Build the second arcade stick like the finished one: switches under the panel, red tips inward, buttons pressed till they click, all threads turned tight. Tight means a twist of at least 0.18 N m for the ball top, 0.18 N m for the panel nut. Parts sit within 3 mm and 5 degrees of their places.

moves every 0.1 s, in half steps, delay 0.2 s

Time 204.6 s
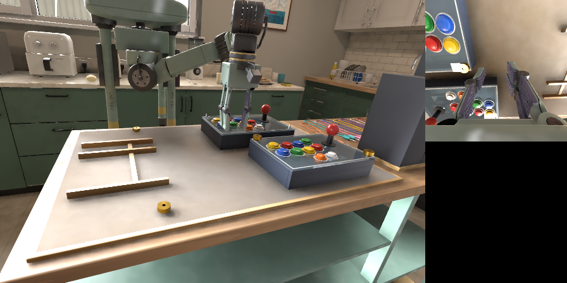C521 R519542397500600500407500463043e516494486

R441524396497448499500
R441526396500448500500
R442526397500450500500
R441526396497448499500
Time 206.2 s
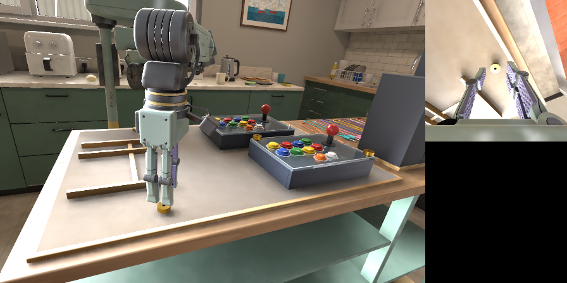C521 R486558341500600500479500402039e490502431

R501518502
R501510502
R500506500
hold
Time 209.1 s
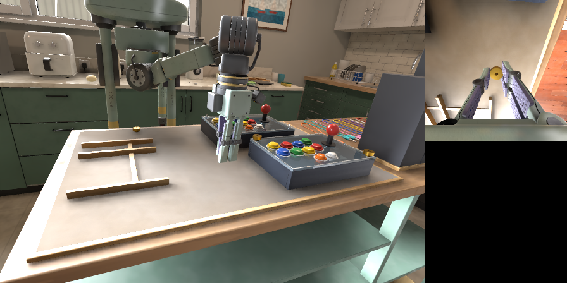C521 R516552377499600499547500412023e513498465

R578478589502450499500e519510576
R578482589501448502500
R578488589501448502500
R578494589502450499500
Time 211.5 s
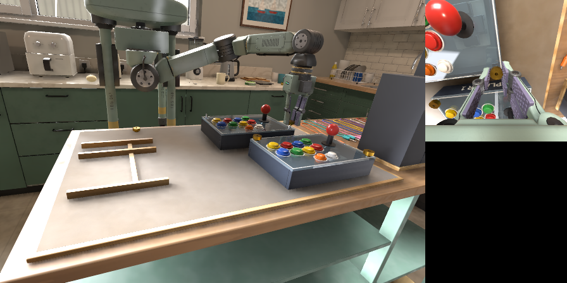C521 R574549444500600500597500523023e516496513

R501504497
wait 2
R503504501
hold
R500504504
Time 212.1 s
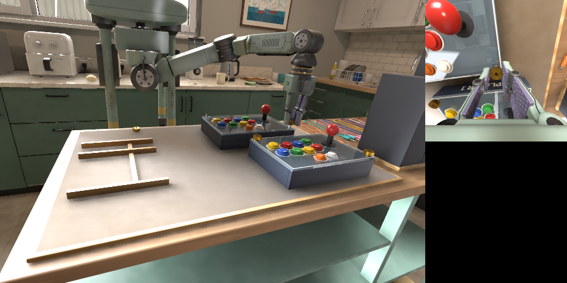C521 R574549444500600500597500523023e516496512

R497504504
R496504502
R497502499
R498500496
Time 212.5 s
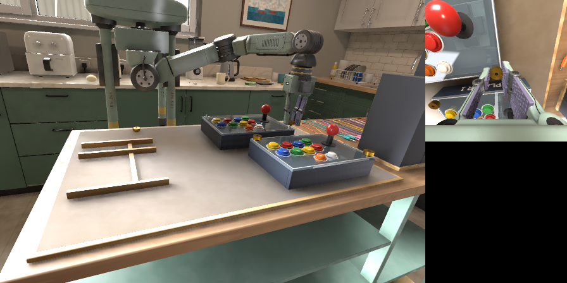C521 R574549444500600500597500523023e516496513

hold
R500500496
hold
R501500497
hold
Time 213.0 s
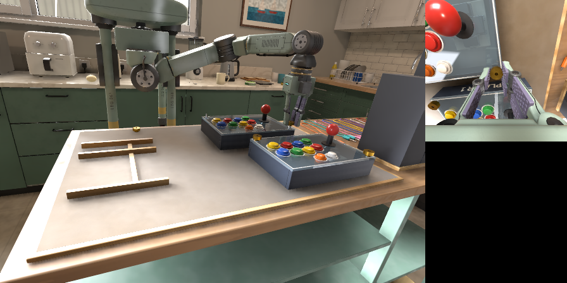C521 R574550444500600500597500523023e516496513

hold
R501508497
R501514497498508501500e505514504
R501512497498548501500e507520505
R501504497497592499500e507520505
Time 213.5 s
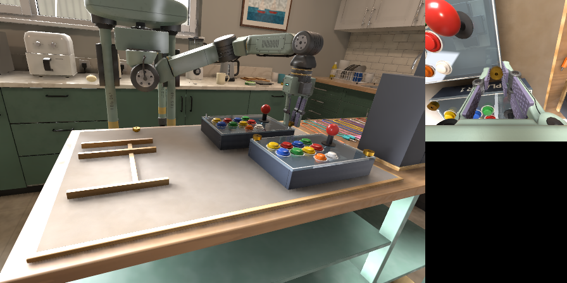C521 R574551444500600500597500523023e516497513

R501504497499610498500
R501504497499614498500
R501504497497618499500
R501504497497618499500
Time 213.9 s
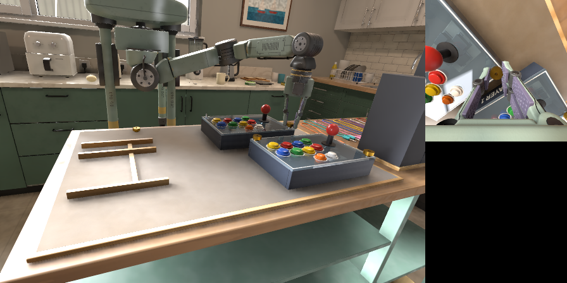C521 R574551444500600500591500459023e517500514

R501504497497616499500
R501504497497618499500
R498504496497618499500
R498504496499616498500
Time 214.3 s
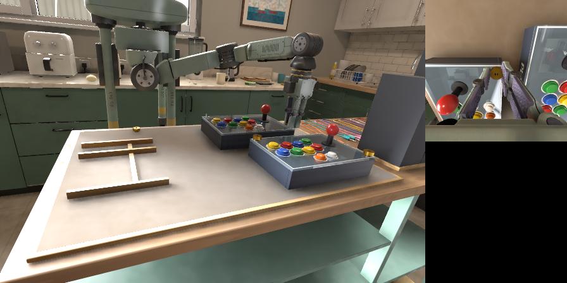C521 R574551444500600500526500403023e518504514

R499504498500618500500
R499504498498616501500
R499504498498616501500
R499504498500616500500
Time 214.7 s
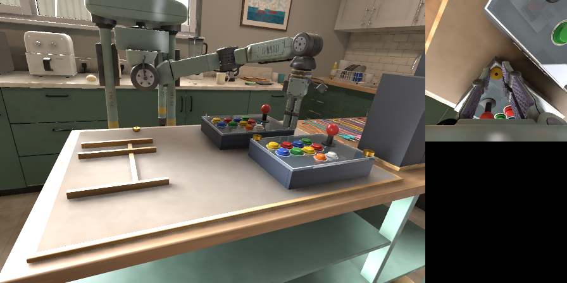C521 R574551444500600500443500418023e519506514

R499504498500618500500
R499504498500616500500
R499504498498616501500
R499504498498616501500
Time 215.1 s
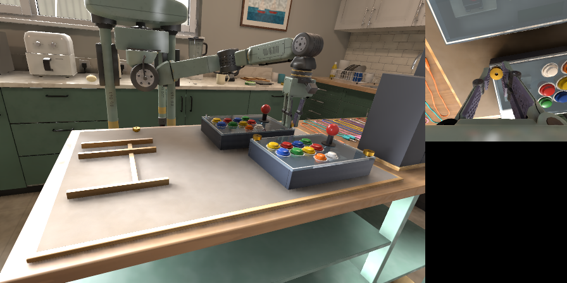C521 R574551444500600500400500491023e520509514

R499504498499618498500e497494504
R499504498499616498500
R499504498500616500500
R499504498500618500500
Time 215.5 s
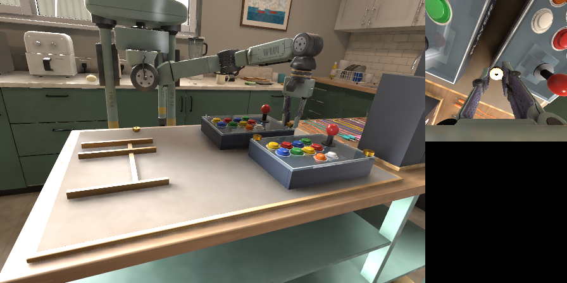C521 R574551444500600500428500570023e520509514

R499504498498614501500
R499504498498614501500
R499504498497614499500
R501504497497608499500
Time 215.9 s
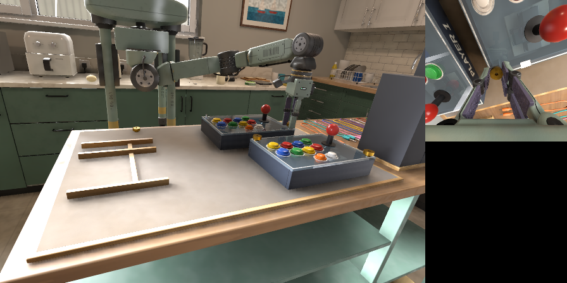C521 R574551444500600500507500600023e520510513

R501504497498570501500
hold
hold
hold
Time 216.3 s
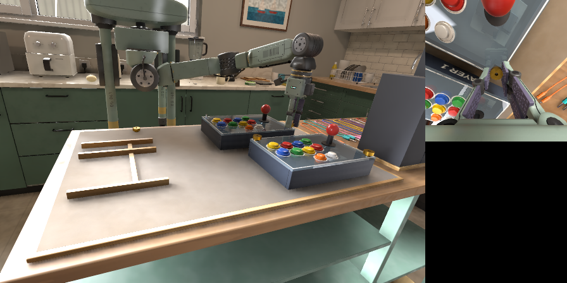C521 R574551444500600500564500577023e521512513

R500500500500500500500
hold
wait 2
R501502497500462500510
R501504497500422500509
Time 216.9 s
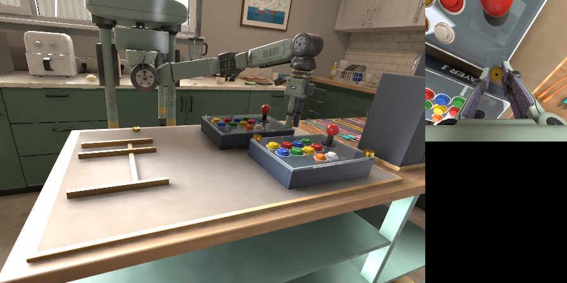C521 R574551444500600500564500576023e521512513

R502502499500400500500e491470505
R501500502500386500500
R501498502500382500500
R500500500500384500500
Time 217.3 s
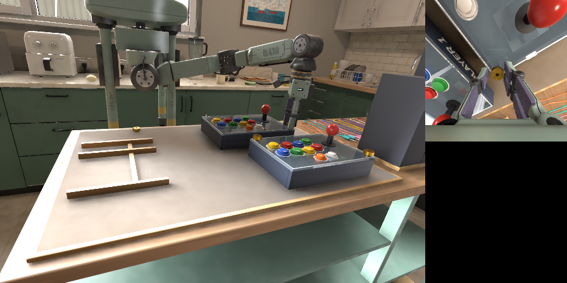C521 R574552444500600500510500599032e520509514

R500500500500384500500
R500500500500382500500
R500498500501382502500
R500498500501380502500
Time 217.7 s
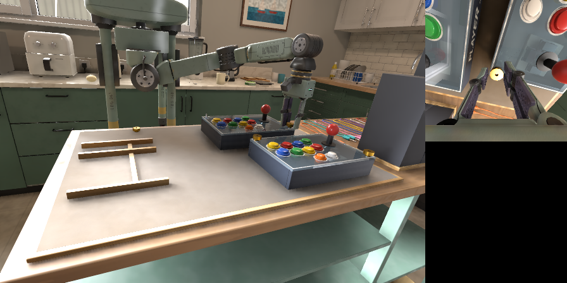C521 R574552444500600500422500563032e519505514

R500500500500382500500
R500500500500384500500e496490502
R500500500500382500500
R500500500500382500500
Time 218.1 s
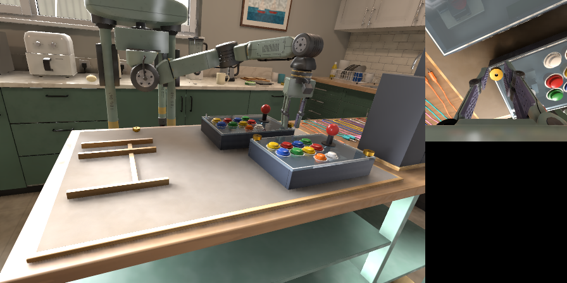C521 R574552444500600500402500478032e518502514

R498498501500382500500
R498498501500384500500
R500500500501382502500
R500500500501382502500
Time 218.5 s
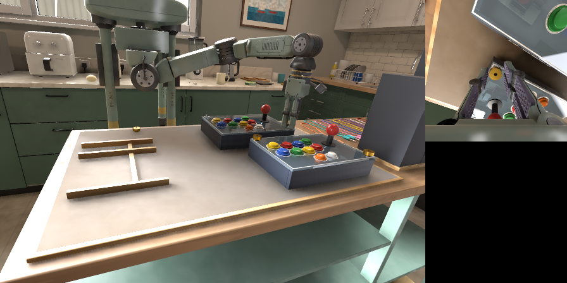C521 R574551444500600499446500416032e517499514

R500500500500382500500e497494499
R500500500500382500500e502508504
R500500500500380500500e504510503
R500500500501380502500
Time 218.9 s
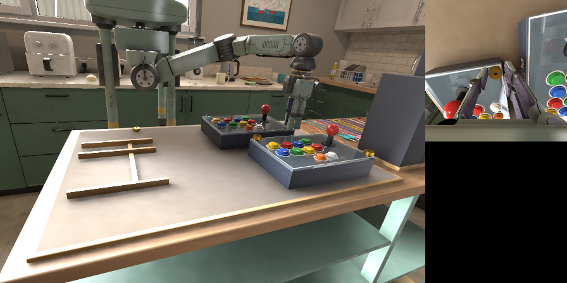C521 R574552444500600500531500405032e516496513

R499500498501382502500e500502500
R499498498500382500500
R500500500500382500500e499494498
R500500500501390502500
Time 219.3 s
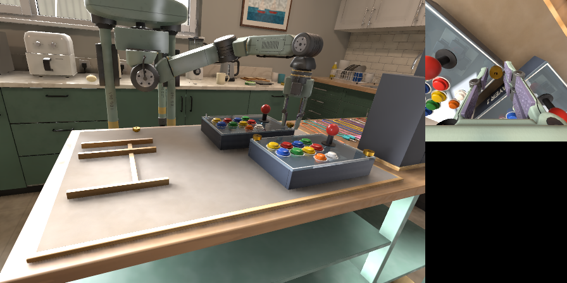C521 R574551444500600499597500476032e516496513

R500500500501432502500
hold
R500500500
hold
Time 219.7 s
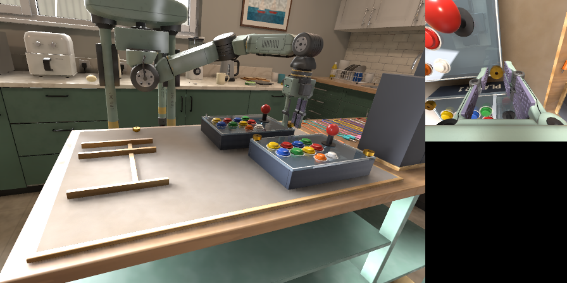C521 R574551444500600500596500528032e516495512

R500500500500506500486
R500500500499538498500
R500500500499574498500
R500500500500598500500
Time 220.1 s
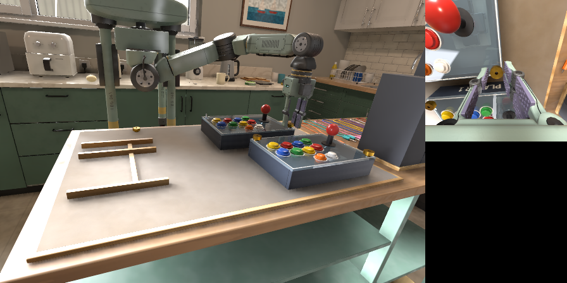C521 R574551444500600500597500523029e516495512

R500500500500612500500
R500500500500618500500
R500500500499618498493
R501500497497618499500
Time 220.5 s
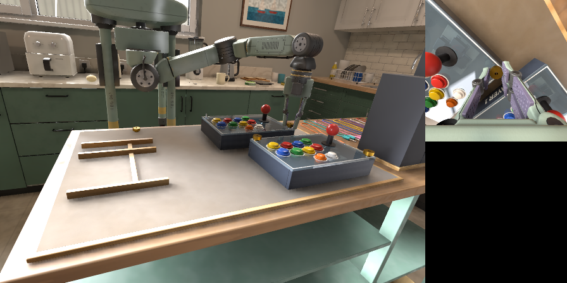C521 R574551444500600500587500450024e517498513

R501500497498616501500
R501500497499620498500
R501500497499618498500
R501500497498616501500
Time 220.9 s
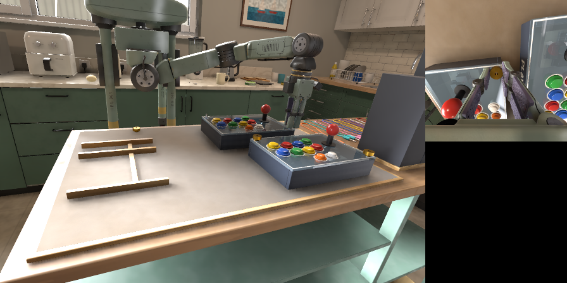C521 R574551444500600500503500400023e518503514

R501500497498620501500
R501500497497618499500
R501500497499620498500
R501500497499618498500
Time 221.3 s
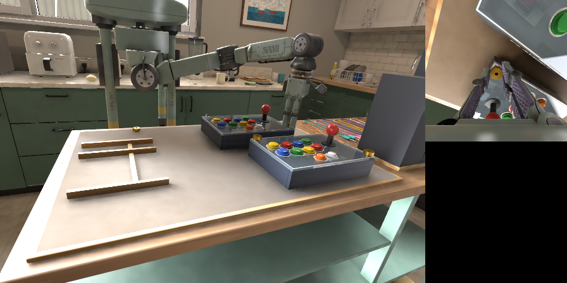C521 R574552444500600500424500434023e519506514

R501500497497620499500
R501500497498616501500
R499500498500616500500
R499500498499616498500
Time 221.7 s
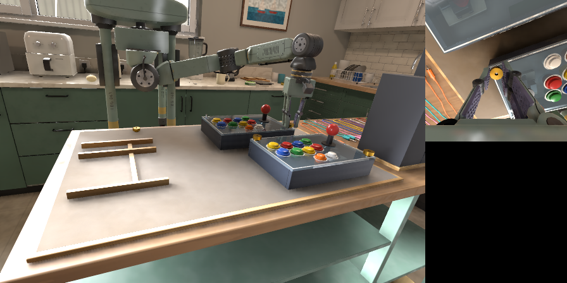C521 R574552444500600500400500507023e520508514

R499500498497618499500
R499500498497620499500
R499500498499618498500e498488501
R499500498499618498500
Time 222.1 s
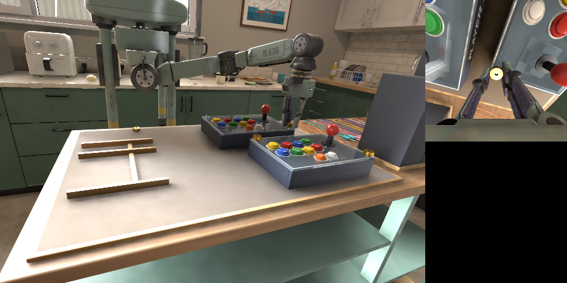C521 R574552444500600500442500582023e520510514

R499500498499620498500
R499500498500620500500
R501500497500608500500
R501500497498570501500
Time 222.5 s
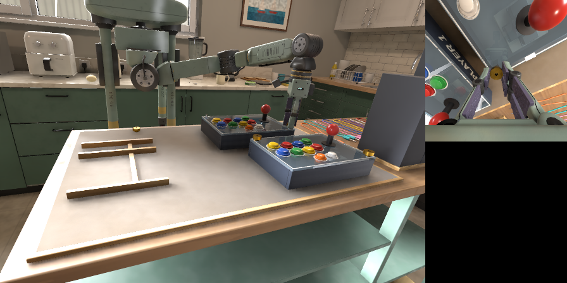C521 R574552444500600500527500596023e520510514

R501500497497524499500
hold
hold
R500500500500500500500
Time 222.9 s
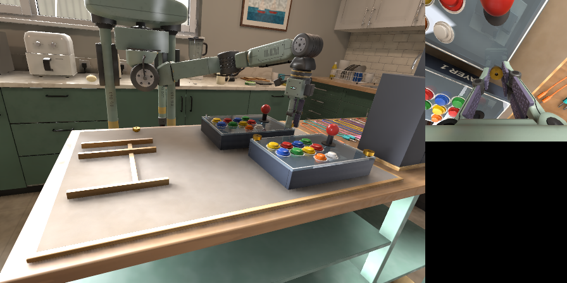C521 R574552444500600500564500577023e520511514

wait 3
R501500497500460500510
R501500497500420500509
R501498497500398500500
R501498497500386500500
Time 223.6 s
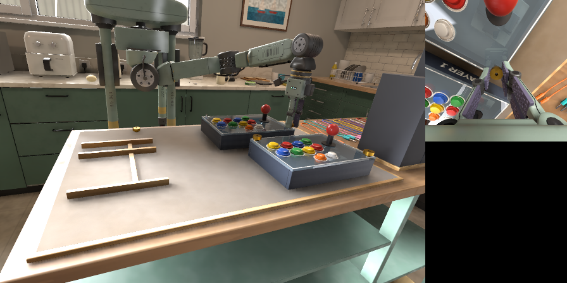C521 R574552444500600500555500584023e520511514

R502498499500384500500
R500498500500382500500
R500500500501380502500
R501500502501380502500
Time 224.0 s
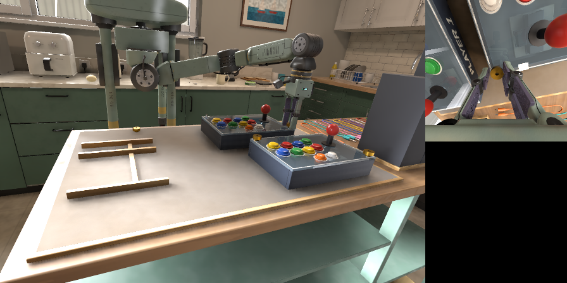C521 R574551444500600500477500597030e520509514

R500500500500382500500
R501500502500384500500
R501500502500380500500
R500500500500380500500
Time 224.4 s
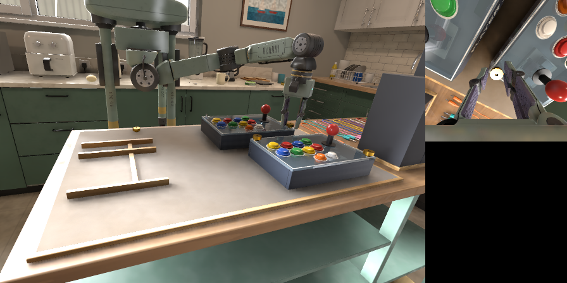C521 R574551444500600500405500533032e519505514

R500500500500382500500
R498500501501382502500
R500500500501380502500
R499500498500382500500
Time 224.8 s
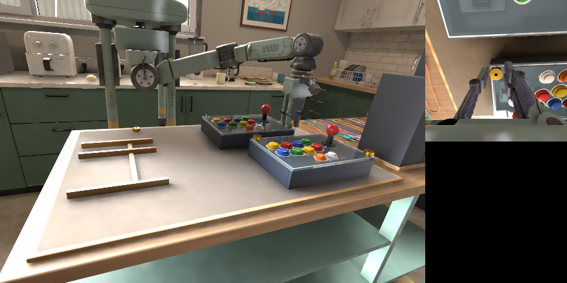C521 R574552444500600500415500447032e518502514

R500500500500382500500
R500498500500384500500
R500500500500382500500
R498500501501382502500
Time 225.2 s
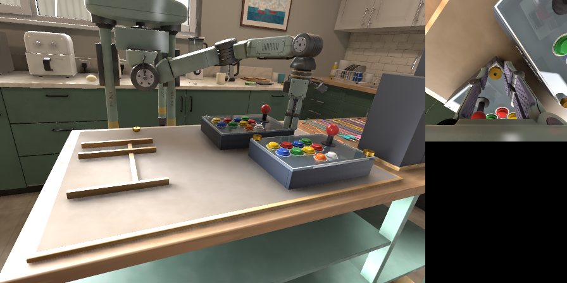C521 R574552444500600500478499402032e517499514

R500500500501382502500e501500497
R499500498500384500500
R500500500500384500500e498496501
R500498500501382502500e503508501
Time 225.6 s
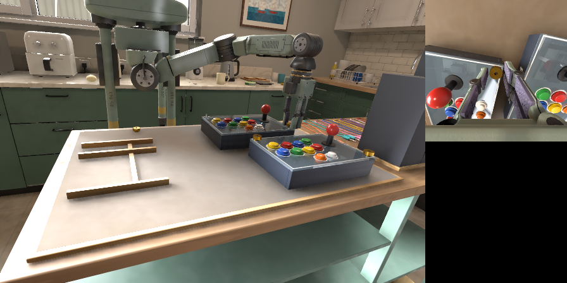C521 R574551444500600500562500422032e516497513

R500500500501380502500
R500502500501388502500
R500500500500432500500
R500498500500476500500
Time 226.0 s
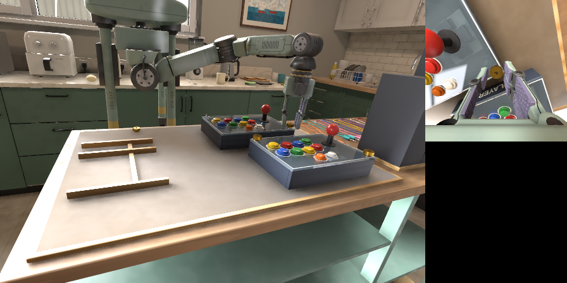C521 R574551444500600500600500499032e516497513

R500500500500496500500
hold
hold
R500500500500540500486
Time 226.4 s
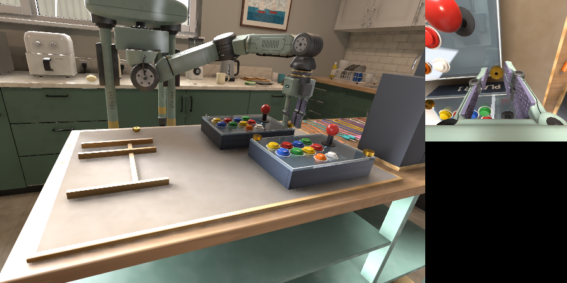C521 R574551444500600500596500529032e516495513

R500500500500580500500
R500502500500602500500
R500500500499612498500
R500500500499616498500
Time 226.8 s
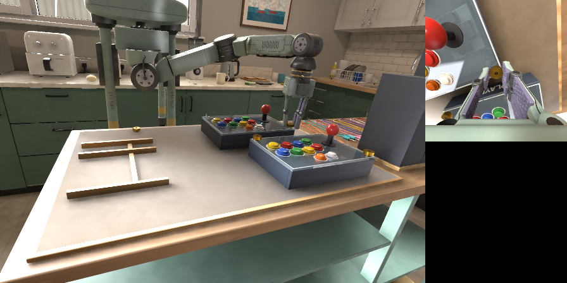C521 R574551444500600500598500480024e517497513

R502500499500618500492
R502500499500618500500
R502500499497618499504
R502500499497618499500
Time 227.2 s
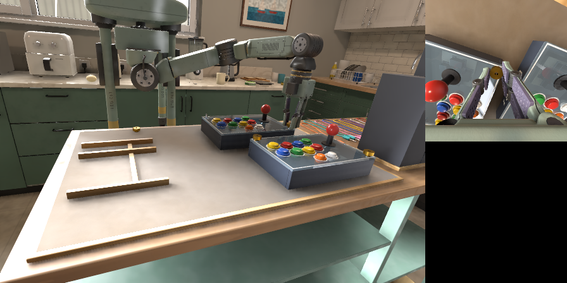C521 R574552444499600500556501417023e517500514

R501500497497618499500
R501500497499618498500
R501500497499618498500
R501500497497620499500
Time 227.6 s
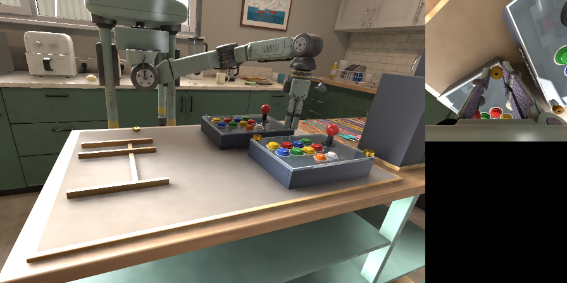C521 R574552444500600500472500404023e519504514

R501500497498618501500
R501500497500620500500
R501500497499618498500
R500500496497618499500
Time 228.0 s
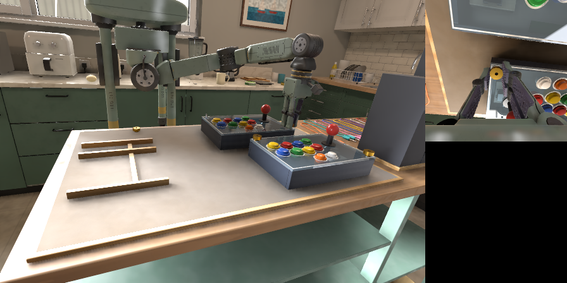C521 R574552444500600500404500473023e520507514

R500500496497620499500
R499500498499620498500
R499500498499618498500
R499500498500620500500
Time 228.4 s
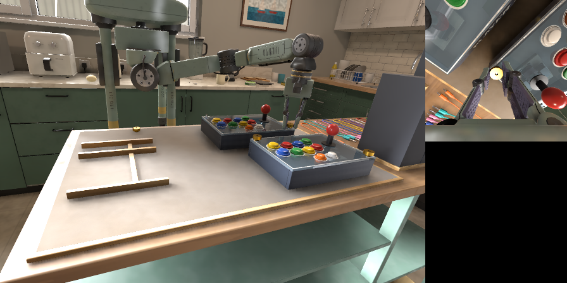C521 R574552444500600500412500548023e520509514

R499500498500620500500e497492499
R499500498498616501500
R499500498497618499500
R499500498499618498500
